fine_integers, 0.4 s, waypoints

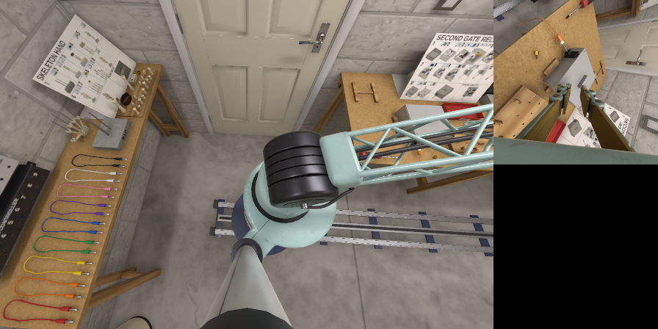R -367 -818 968, 76 -10 -64, 63 -8 77, 26. Base. Head -45 69. Camera 20 170 1627, 26 -26 -93, -71 -71 0
-36747,-81765,96841,17882,15726,7386,2623,0,0,0,-7869,11988

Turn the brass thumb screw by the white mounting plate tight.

-36490,-81875,96842,14327,20682,5189,2623,-2,0,-4,-7869,11986
